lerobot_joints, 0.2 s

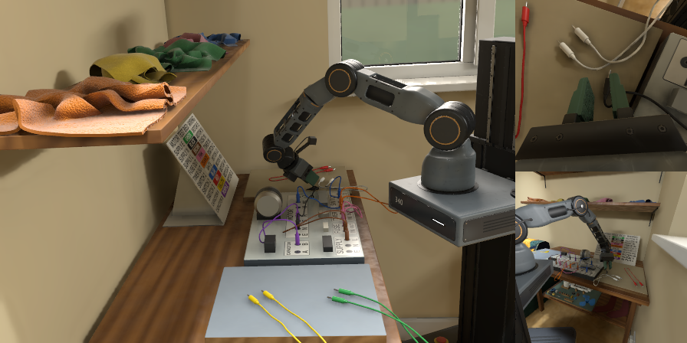R joints 51 61 77 -40 74 -37, 262 -440 62, -72 -9 -69, -14 99 1, 24. Torso joints 498. Base. Camera 1025 1191 676, -32 -90 -31, -93 35 -6
{"j1.pos": 51.4, "j2.pos": 61.2, "j3.pos": 77.4, "j4.pos": -39.8, "j5.pos": 74.2, "j6.pos": -36.7, "grip.pos": 26, "t1.pos": 497.8, "forward.pos": 0.0, "left.pos": 0.0, "turn_left.pos": 0.0}

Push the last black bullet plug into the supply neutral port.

{"j1.pos": 51.7, "j2.pos": 66.2, "j3.pos": 69.6, "j4.pos": -37.3, "j5.pos": 84.0, "j6.pos": -34.0, "grip.pos": 22, "t1.pos": 497.8, "forward.pos": 0.0, "left.pos": 0.0, "turn_left.pos": 0.0}
